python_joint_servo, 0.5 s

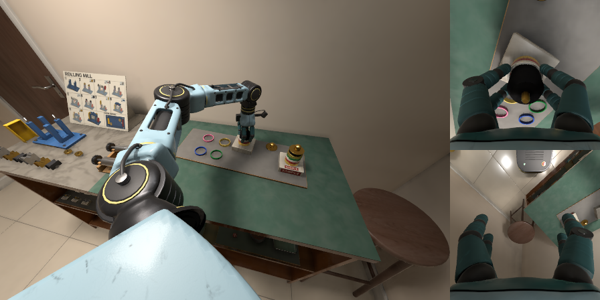R joints 159 17 -124 69 152 -110 -47, 396 -114 471, 0 0 -100, 0 100 0, 112, tips 19 -66 131, 19 66 131, -19 66 131, -19 -66 131. L joints 99 64 -108 70 97 -83 66, 522 474 78, 0 0 -100, -47 -88 0, 43, tips 19 30 130, 19 -29 131, -19 -29 130, -19 30 131. Torso joints 711. Base. Head 54 44. Camera 103 68 536, 43 58 -69, 80 -59 0
right.servo_j([2.781, 0.297, -2.165, 1.211, 2.646, -1.920, -0.824])
right.gripper.move(0.112)
right.move_thumb(0.019, -0.066, 0.131)
right.move_index(0.019, 0.066, 0.131)
right.move_middle(-0.019, 0.066, 0.131)
right.move_ring(-0.019, -0.066, 0.131)
left.servo_j([1.734, 1.112, -1.880, 1.214, 1.695, -1.440, 1.160])
left.gripper.move(0.043)
left.move_thumb(0.019, 0.030, 0.130)
left.move_index(0.019, -0.029, 0.131)
left.move_middle(-0.019, -0.029, 0.130)
left.move_ring(-0.019, 0.030, 0.131)
torso.move(0.711)
base.move(0.000, 0.000, 0.000)
head.move(0.935, 0.762)

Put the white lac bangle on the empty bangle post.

left.servo_j([1.734, 1.113, -1.880, 1.216, 1.694, -1.438, 1.162])
left.gripper.move(0.059)
left.move_thumb(0.019, 0.039, 0.130)
left.move_index(0.019, -0.038, 0.131)
left.move_middle(-0.019, -0.039, 0.131)
left.move_ring(-0.019, 0.039, 0.131)
